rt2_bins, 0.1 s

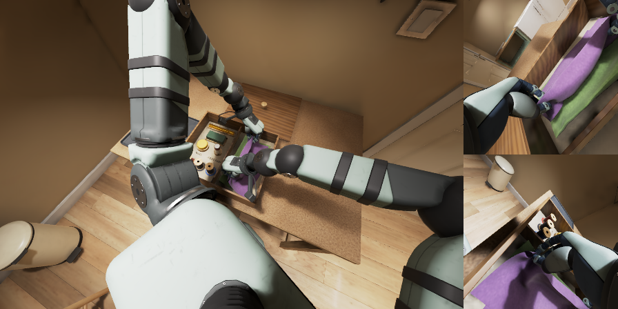R 240 212 51, 2 1 -100, -32 95 0, 0, tips 16 41 101, 18 53 104, 3 39 104, -11 44 103. L 409 276 48, 0 0 -100, -33 94 0, 0, tips 16 -35 104, 19 -47 105, 4 -37 104, -9 -36 47. Base. Head 48 60. Camera 98 53 566, 33 37 -87, 75 -67 0

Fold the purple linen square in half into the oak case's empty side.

0 126 132 126 128 128 128 255 128 128 128 128 128 128 128 128 128 128 128 128 126 132 126 128 128 128 255 128 128 128 128 128 128 128 128 128 128 128 128 128 128 128 128 128
